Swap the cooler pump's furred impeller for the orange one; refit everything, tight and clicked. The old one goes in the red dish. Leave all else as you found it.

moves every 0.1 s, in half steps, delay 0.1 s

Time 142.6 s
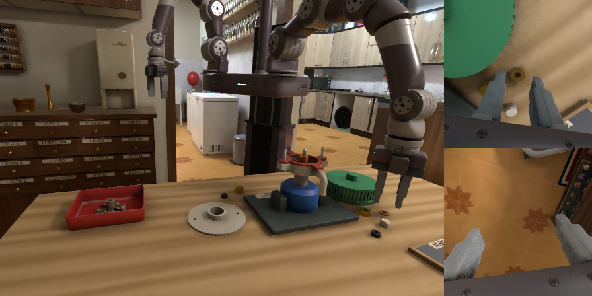C516 R428522519500600500569500428094e456404535 L598570381499600500583501444033e584454415

hold
L500498502
L500502502
L500510502
L500520502
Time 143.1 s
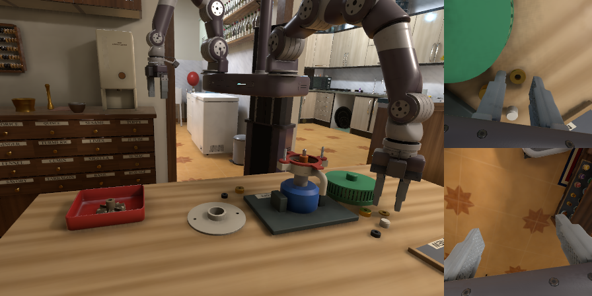C516 R428522519500600500569500428094e456404535 L598571381500600500582500443033e583455415

L498522502
L498518502
L498510502
hold
hold
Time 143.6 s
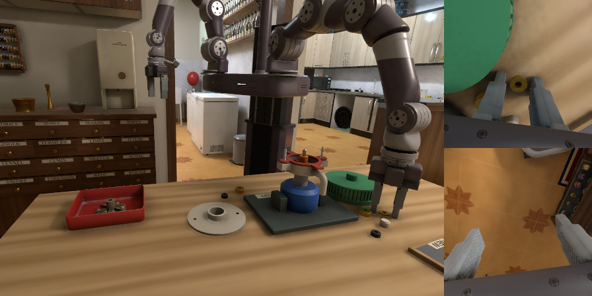C516 R428522519500600500569500428094e456404535 L598576381500600500582500443033e584459414

L500500502500500500467
hold
hold
hold
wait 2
L500480502
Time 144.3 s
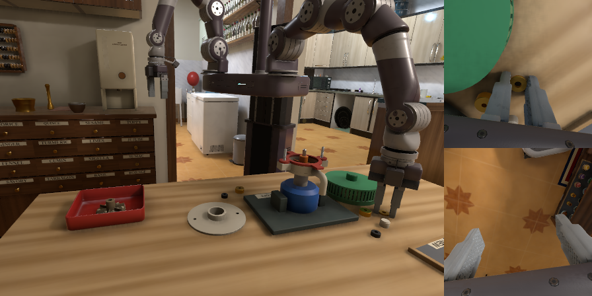C516 R428522519500600500569500428094e456404535 L598576381500600500582500443022e584459414

L500458502
L500428500
L498406502
L492390503
L484386503
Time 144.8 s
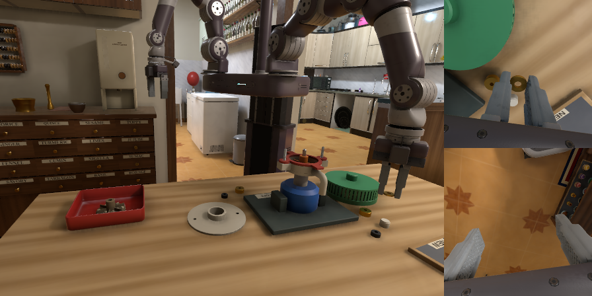C516 R428522519500600500569500428094e456404535 L598561381500600499582499443022e583448417

L468390502
L450398501
L428414503
L410432504
L398454503
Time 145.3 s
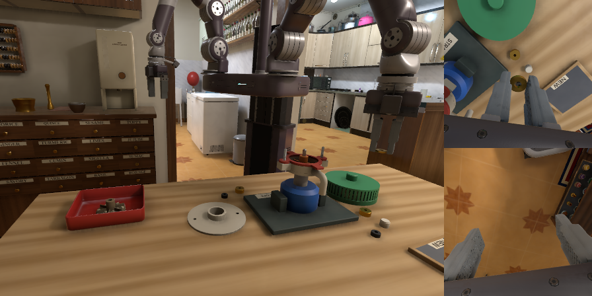C516 R428522519500600500569500428094e456404535 L585535381500600499582499443022e573426424

L392470501
L388486501
L386494501
L394498501
L406498502
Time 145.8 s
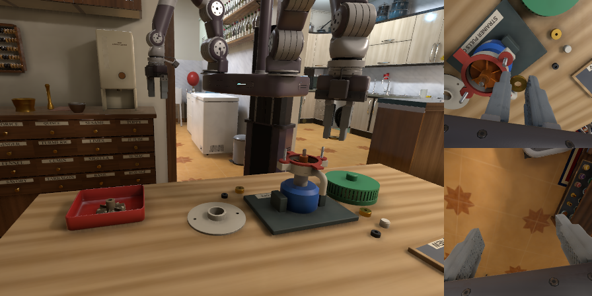C516 R428522519500600500569500428094e456404535 L557530381501600500582499443022e557419426

L432502504
L458504503
L482502503
L494500502
hold
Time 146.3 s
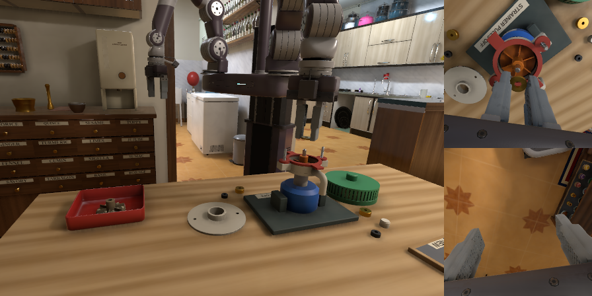C516 R428523519500600500569500428094e456404535 L544531381500600500582500443022e548420425

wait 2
L500500502
L502504504
L502508506
L502508506
L502508506
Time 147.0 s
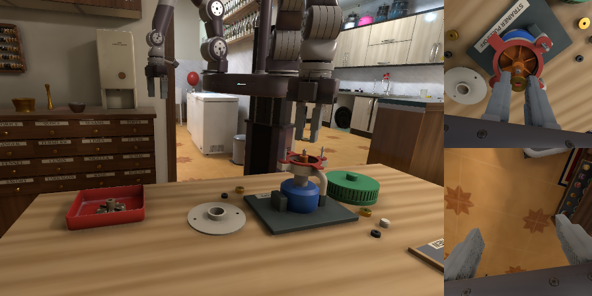C516 R428523519500600500569500428094e456404535 L544532381500600500582500443022e548420425

L502508506
L502508506
L502508506
L502508506
L502508504
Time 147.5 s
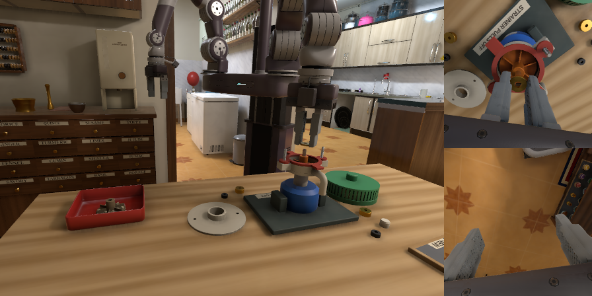C516 R428523519500600500569500428094e456404535 L545535382500600500582500443022e548422424

L500508502
L500508502
L500508502
L500508502
L500510502
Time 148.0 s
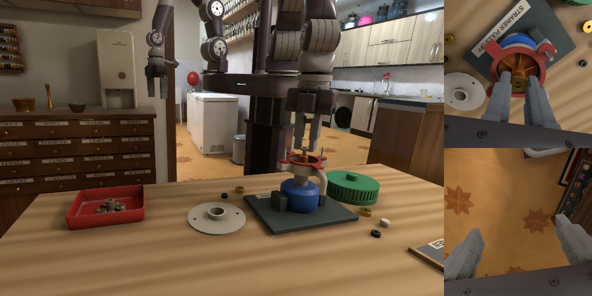C516 R428523519500600500569500428094e456404535 L545538382500600500582500443022e548424423

L500510502
L500508502
L500508502
L500506502
hold
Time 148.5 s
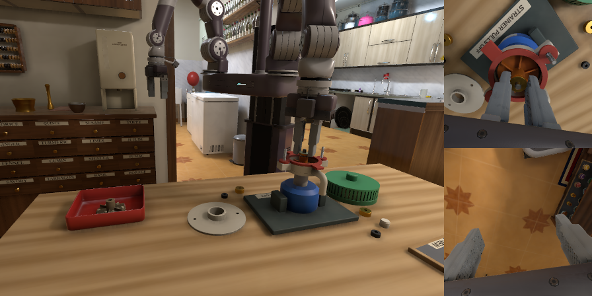C516 R428523519500600500569500428094e456404535 L545541382500600500582500443022e548426422

hold
hold
L500498502500500500512
hold
hold
hold
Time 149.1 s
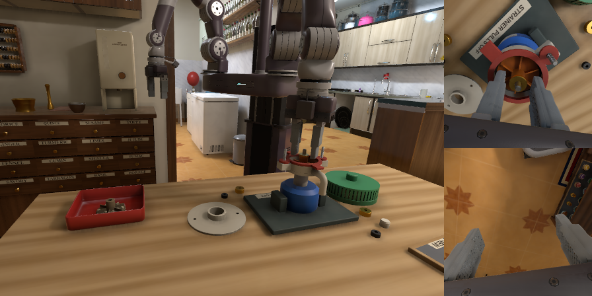C516 R428523519500600500569500428094e456404535 L545541382500600500582500443034e548426421

L502488504
L502470504
L504454502
L510448499
L530456492
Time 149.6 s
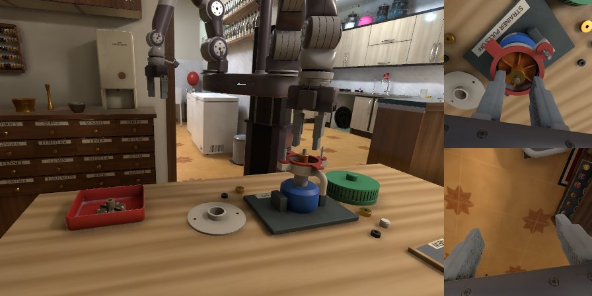C516 R428523519500600500569500428094e456404535 L545535382500600500582500443034e548422424

L559474482
L587490474
L602498467
L608504467500500498497
L608514467
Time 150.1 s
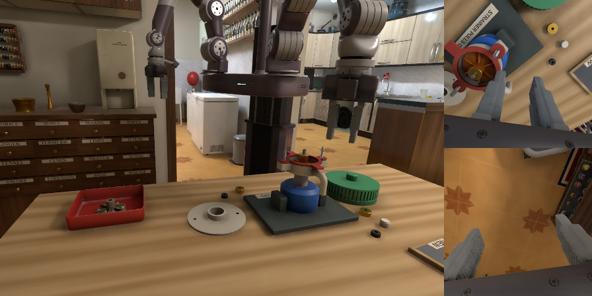C516 R428523519500600500569500428094e456404535 L564530376499600500582501443034e558421424

L602532469
L590556472
L571580479
L547598487
L526606494
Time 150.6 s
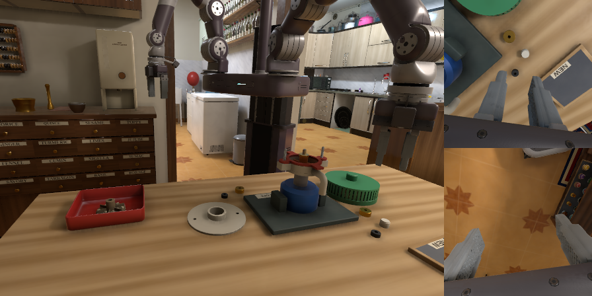C516 R428522519500600500569500428094e456404535 L587544368500600501582501443031e572436417

L510606497
L502592500
L500570502
L498540504
L498516504498502500500
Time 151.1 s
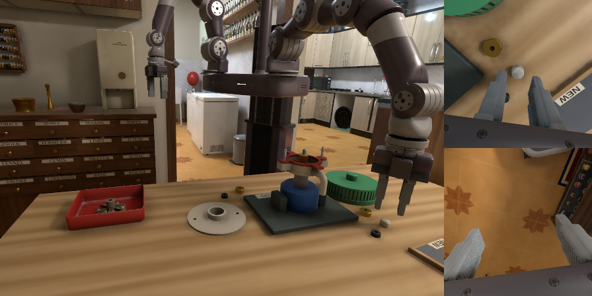C516 R428522519500600500569500428094e456404535 L590567367500600501582500443031e576456411

hold
L500498502
hold
L500504502
L500516502
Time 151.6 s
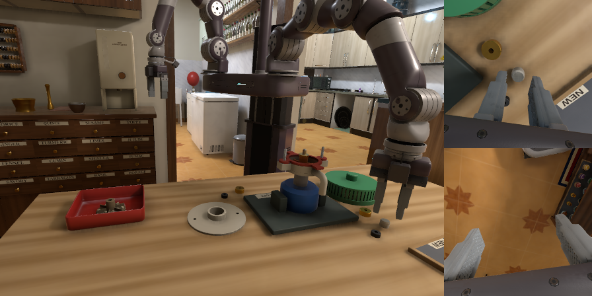C516 R428523519500600500569500428094e456404535 L589568368500600500582500442031e576458411

L500524502
L500522502
L500520504
L500516502
L500510502
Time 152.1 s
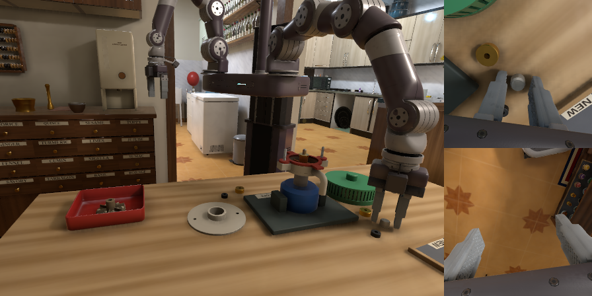C516 R428522519500600500569500428094e456404535 L590575368500600500582500442031e576463410

L500502502
hold
hold
L500498502498500500470
hold
hold
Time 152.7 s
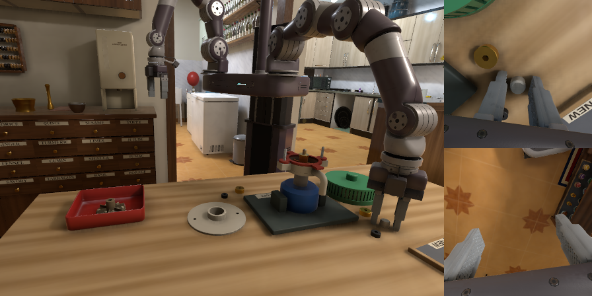C516 R428523519500600500569500428094e456404535 L590576368500600500582500442029e576464410

hold
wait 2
L500480502
L500458502
L500430502
L500412504502500500500
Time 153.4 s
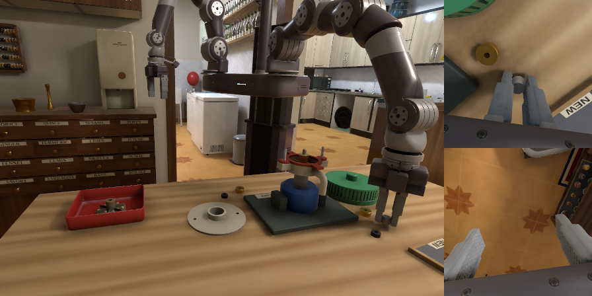C516 R428522519500600500569500428094e456404535 L590572367500600499582499442018e576461411

L498396502
L494392504
L484392507
L471396512
L447408517
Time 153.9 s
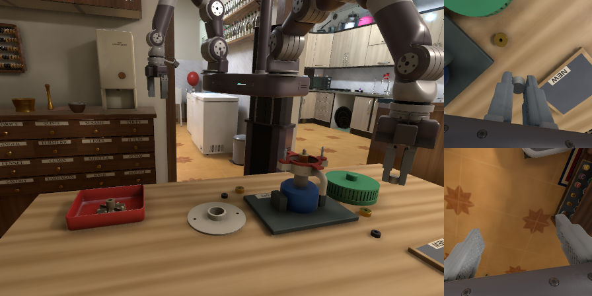C516 R428523519500600500569500428094e456404535 L588547368500600499582499442018e574440415

L427424523
L410448528
L400468533
L396484533
L396494533
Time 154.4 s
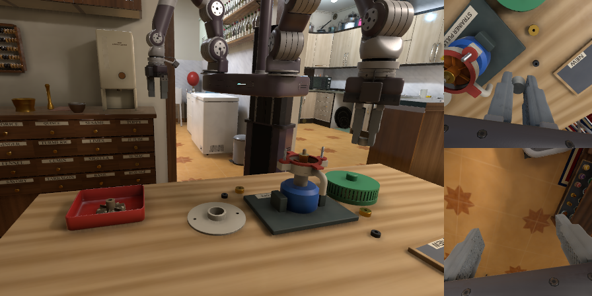C516 R428523519500600500569500428094e456404535 L569530374501600500582499442018e562423423

L404498532500498502500
L416500529
L439502520
L465504512
L484502507
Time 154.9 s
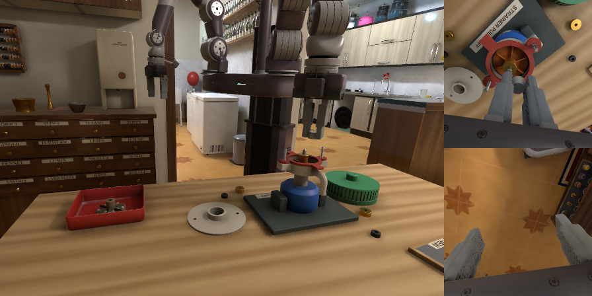C516 R428523519500600500569500428094e456404535 L548530380501600500582499443018e549420426

hold
hold
hold
hold
L500502502
L500506504
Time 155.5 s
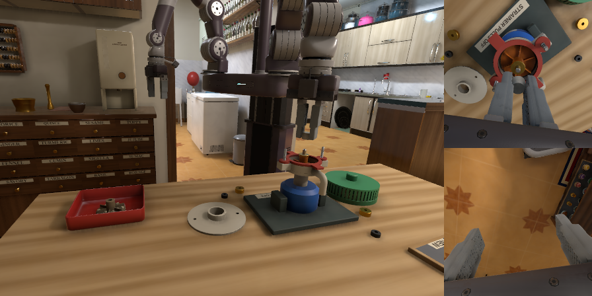C516 R428523519500600500569500428094e456404535 L544530381500600500582500443018e548420426

L502510506
L502510506
L502508506
L502508504
L502508504
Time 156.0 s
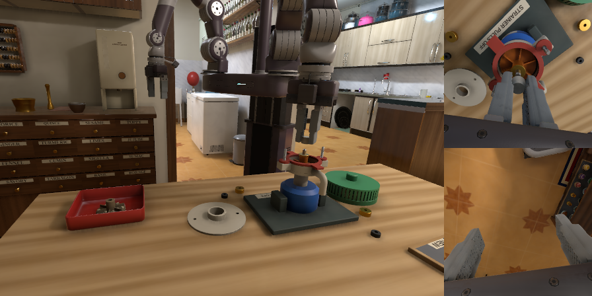C516 R428523519500600500569500428094e456404535 L545533382500600500582500443018e548421425

L500508504
L500508504
L500508504
L502508502
L502508502
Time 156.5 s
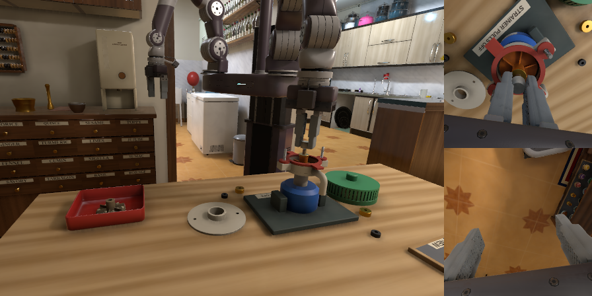C516 R428523519500600500569500428094e456404535 L545536382500600500582500443018e548423424

L500508502
L500510502
L500512502
L500510502
L500508502
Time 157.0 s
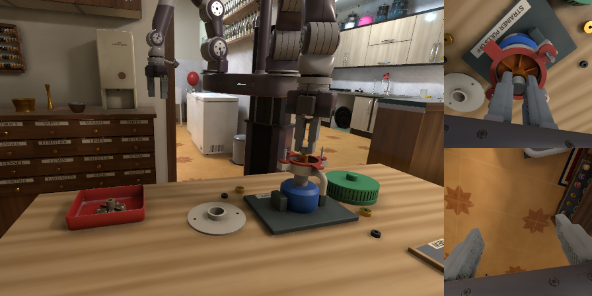C516 R428523519500600500569500428094e456404535 L545539382500600500582500443018e548425423

L500508502
L500512502
L500518502
L500522502
L500526502
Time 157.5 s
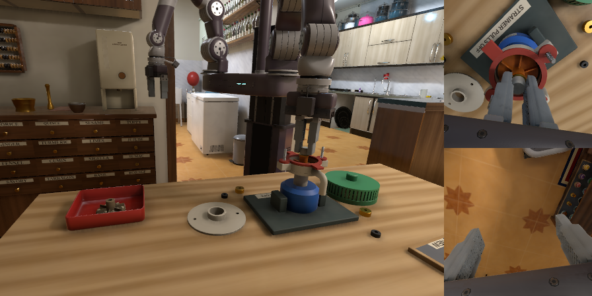C516 R428523520500600500569500428094e456404535 L545539382500600499582499443018e548425422

hold
hold
L500518502
L500512502
L500504502
L500498502
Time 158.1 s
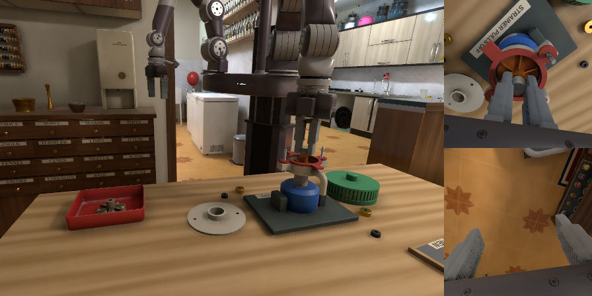C516 R428523520500600500569500428094e456404535 L545540382500600499582500443018e548425422

L500496502
hold
hold
L500496502500500500512
hold
hold
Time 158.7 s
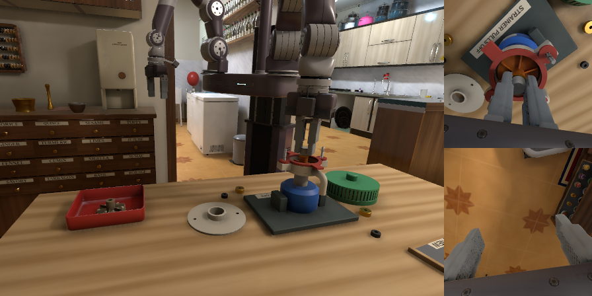C516 R428522519500600500569500428094e456404535 L545540382500600500582500443018e548425423

hold
L500488504
L500472504
L492458501500500500524
L480456499
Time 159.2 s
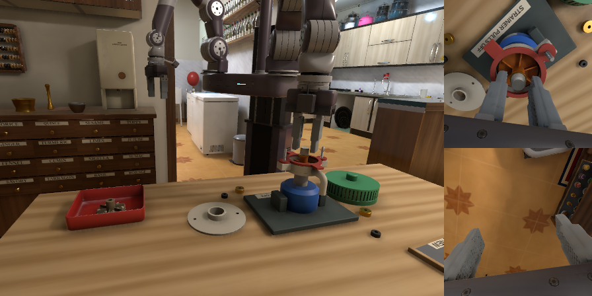C516 R428522519500600500569500428094e456404535 L545537382500600500582500443030e548423424

L455466493
L427482485
L405496480
L394500477
L392506477
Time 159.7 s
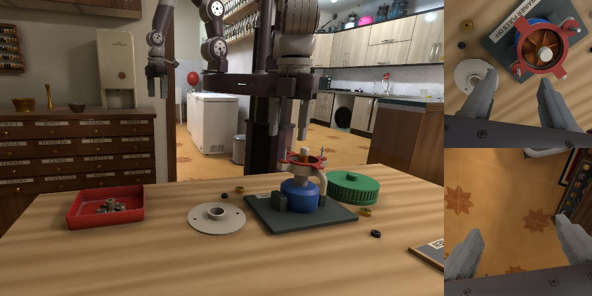C516 R428522519500600500569500428094e456404535 L530530379500600500582500443054e540421425

L392516477
L401536480
L411556482
L429578485
L447596487
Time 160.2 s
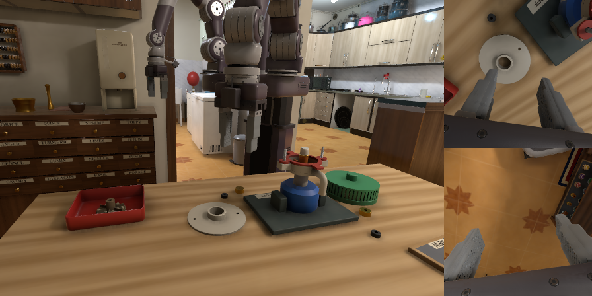C516 R428523519500600500569500428094e456404535 L504537374501600501582500443054e525434421

L470604494
L486604499
L496590500
L500566500
Re500502498 L502540502e495530490
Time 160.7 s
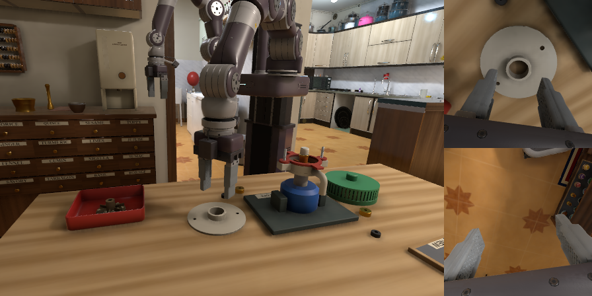C516 R428523519500600500569500428094e456404536 L496562372500600501582500443054e518456415

hold
hold
L502498500
hold
hold
hold
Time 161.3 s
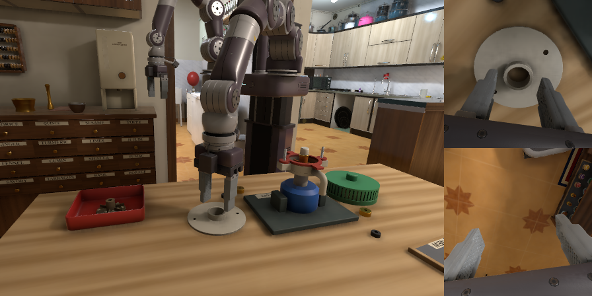C516 R428523519500600500569500428094e456404536 L496568371500600500582500443054e518460414

L500510502
L500520502
L500524500
L500520500
L502518500
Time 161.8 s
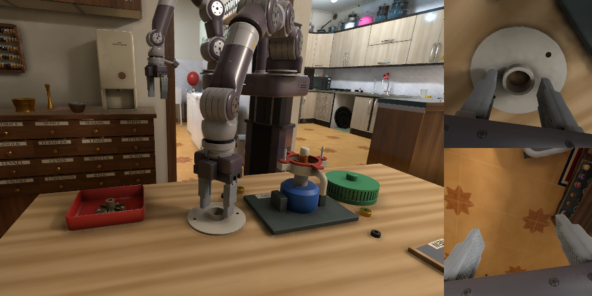C516 R428523519500600500569500428094e456404536 L496572371500600500582500443054e517463414

L502512500
L502506502
hold
L500498502
L500498502500502500460
L500498502500502500460
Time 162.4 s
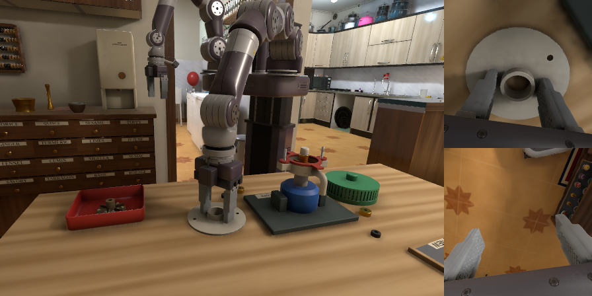C516 R428523519500600500569500428094e456404536 L496575371500600500582500443054e517466414

L500498502500500500460
L500498502500500500490
L500498500500500500490
L500498500500500500490
hold
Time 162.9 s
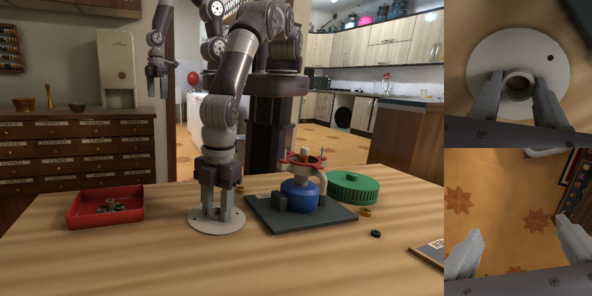C516 R428523519500600500569500428094e456404536 L496575371500600500582500442041e517466414

L502498502
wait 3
L500482502
L500464502
L500440502
L500422504
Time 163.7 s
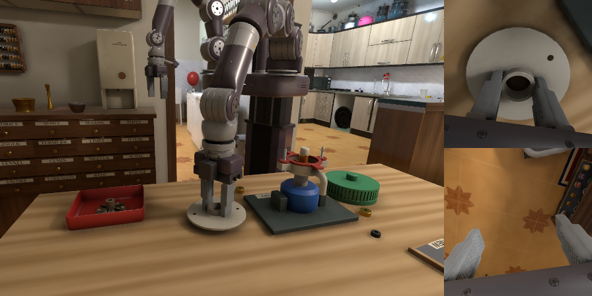C516 R428523519500600500569500428094e456404536 L496570371500600500582500442041e517463414

L500404502
L502394502
L510388503
L520390507
L541400511
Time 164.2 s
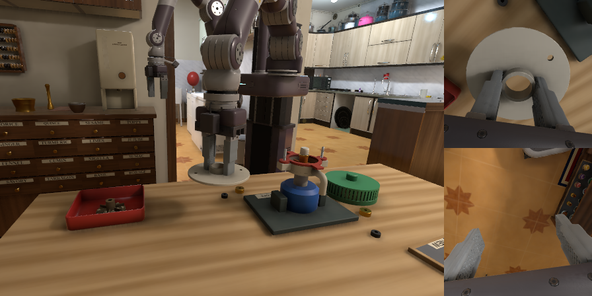C516 R428523519500600500569500428094e456404536 L497545371500600500582500442041e520443417

L563416518
L586440523
L600462524
L606482525
L608492527500498498500
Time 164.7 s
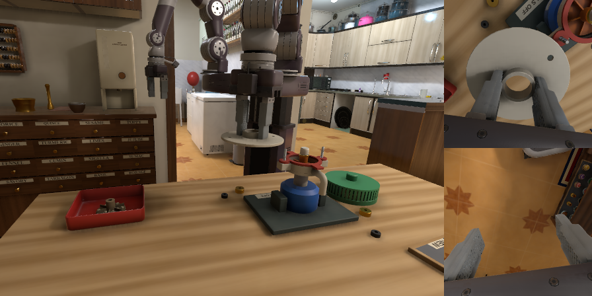C516 R428523519500600500569500428094e456404536 L516529376499600500582500442041e531424423

L608498527
L602498527
L586502523
L567506518
L541514511
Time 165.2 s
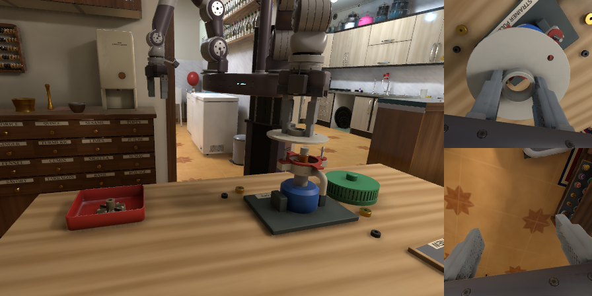C516 R428522519500600500569500427094e456404536 L541529381500600500582500443041e545418426

L518518507
L506514504
hold
hold
hold
L502500504
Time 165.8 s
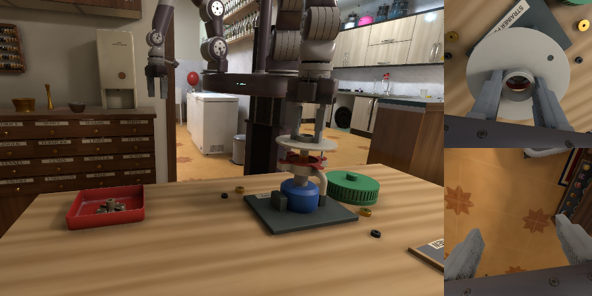C516 R428523519500600500569500428094e456404535 L545532382500600500582500443041e548420425

L502504504
L500508504
L500508502
L500508502
L502508502
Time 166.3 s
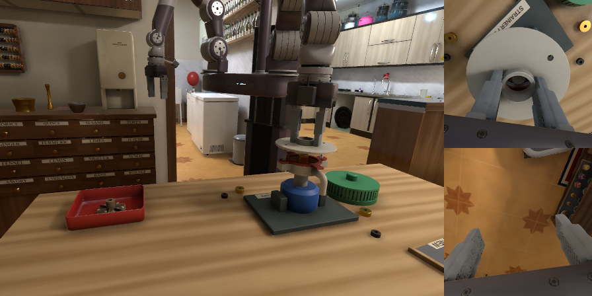C516 R428523519500600500569500428094e456404535 L545534382500600500582500443041e548421424

L502508502
L500508502
L500508502
L500508502
L500510504
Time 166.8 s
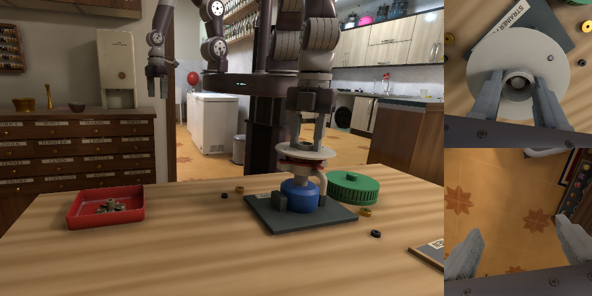C516 R428523519500600500569500428094e456404535 L545537382500600500582500443041e548423423

L500510504
L500508502
L500508502
L500508502
L500508504
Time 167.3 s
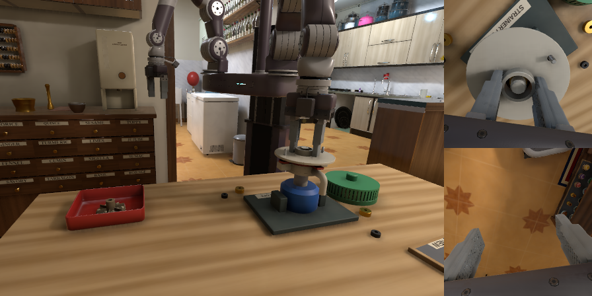C516 R428523519500600500569500428094e456404535 L545540382500600500582500443041e548425422

L500506504
hold
hold
hold
L502498502500500500513
hold
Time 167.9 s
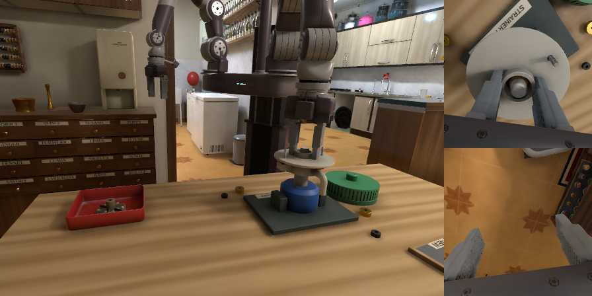C516 R428523519500600500569500428094e456404535 L545541382500600500582500443041e548426421

hold
L500498502
L500490502
L500474502
L498458502
L496448504
